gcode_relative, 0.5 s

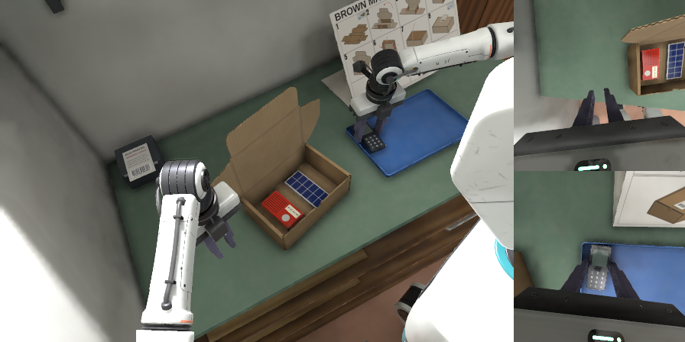R 501 -277 19, 10 -4 -99, -38 -92 0, 53. L 480 254 148, 0 0 -100, -3 -100 0, 23. Base. Camera 146 326 833, 50 -30 -81, -67 -72 -15

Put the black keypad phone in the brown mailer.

T1 G91 G1 X0.2 Y0.0 Z22.8 A-0.1 B0.2 C0.2 S35.3
